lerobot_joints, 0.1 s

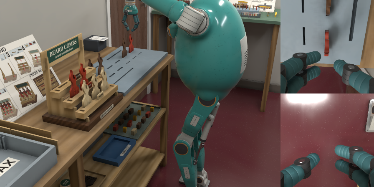R joints -3 60 -73 91 6 -31 -15, 19 -390 492, 2 -2 -100, 0 100 -2, 21, tips 0 -20 146, 12 18 146, -12 18 146. L joints 120 6 -102 45 -53 81 56, 489 -136 1030, 1 0 -100, 100 -1 1, 17, tips 0 18 146, 12 -17 147, -12 -17 147. Torso joints 487. Base. Camera -377 1788 1586, 35 -83 -43, -92 -38 -1
{"right_j1.pos": -3.2, "right_j2.pos": 59.7, "right_j3.pos": -73.3, "right_j4.pos": 90.7, "right_j5.pos": 6.4, "right_j6.pos": -31.3, "right_j7.pos": -14.8, "right_grip.pos": 17, "right_thumb_x.pos": 0.0, "right_thumb_y.pos": -19.6, "right_thumb_z.pos": 145.7, "right_index_x.pos": 11.5, "right_index_y.pos": 18.4, "right_index_z.pos": 146.5, "right_middle_x.pos": -11.5, "right_middle_y.pos": 18.4, "right_middle_z.pos": 146.5, "left_j1.pos": 120.1, "left_j2.pos": 5.6, "left_j3.pos": -101.5, "left_j4.pos": 44.6, "left_j5.pos": -53.3, "left_j6.pos": 80.8, "left_j7.pos": 56.4, "left_grip.pos": 14, "left_thumb_x.pos": 0.0, "left_thumb_y.pos": 17.7, "left_thumb_z.pos": 145.6, "left_index_x.pos": 11.5, "left_index_y.pos": -16.9, "left_index_z.pos": 146.7, "left_middle_x.pos": -11.5, "left_middle_y.pos": -16.7, "left_middle_z.pos": 146.8, "t1.pos": 487.1, "forward.pos": 0.0, "left.pos": 0.0, "turn_left.pos": 0.0}

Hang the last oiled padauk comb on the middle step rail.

{"right_j1.pos": -3.2, "right_j2.pos": 59.7, "right_j3.pos": -73.3, "right_j4.pos": 90.7, "right_j5.pos": 6.4, "right_j6.pos": -31.3, "right_j7.pos": -14.8, "right_grip.pos": 17, "right_thumb_x.pos": 0.0, "right_thumb_y.pos": -19.6, "right_thumb_z.pos": 145.7, "right_index_x.pos": 11.5, "right_index_y.pos": 18.3, "right_index_z.pos": 146.4, "right_middle_x.pos": -11.5, "right_middle_y.pos": 18.3, "right_middle_z.pos": 146.4, "left_j1.pos": 119.9, "left_j2.pos": 5.6, "left_j3.pos": -101.6, "left_j4.pos": 44.8, "left_j5.pos": -53.4, "left_j6.pos": 80.5, "left_j7.pos": 56.5, "left_grip.pos": 14, "left_thumb_x.pos": 0.0, "left_thumb_y.pos": 17.8, "left_thumb_z.pos": 145.5, "left_index_x.pos": 11.5, "left_index_y.pos": -16.2, "left_index_z.pos": 146.7, "left_middle_x.pos": -11.5, "left_middle_y.pos": -16.0, "left_middle_z.pos": 146.8, "t1.pos": 487.1, "forward.pos": 0.0, "left.pos": 0.0, "turn_left.pos": 0.0}
